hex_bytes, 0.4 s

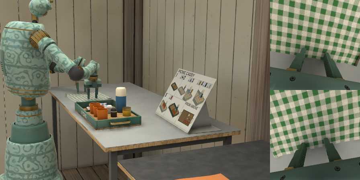R -289 531 2525, -5 99 11, 90 0 43, 44. L -392 530 2739, 5 99 -13, -90 -1 -43, 44. Base. Camera 556, 0 19 98, 100 0 0

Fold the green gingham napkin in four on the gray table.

7F17DD8908008008009977EB82288780080080097C800800800
